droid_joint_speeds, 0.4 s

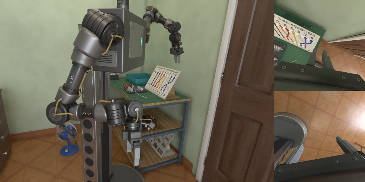R joints -29 9 -3 133 -34 -100 6, 226 -273 805, 11 -19 -98, 56 -80 22, 110. L joints 13 123 -30 127 -57 -3 -5, 311 622 1139, 19 28 -94, 83 -56 0, 20. Torso joints 834. Base. Camera 404 -818 1265, -29 91 -28, 95 31 5

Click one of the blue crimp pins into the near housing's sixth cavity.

[0.00, 0.00, 0.00, 0.00, 0.00, 0.00, 0.00, 0.00, 0.00, 0.00, 0.00, 0.00, 0.00, 0.00, 0.00, 0.82, 0.000, 0.250, 0.020, 0.423]
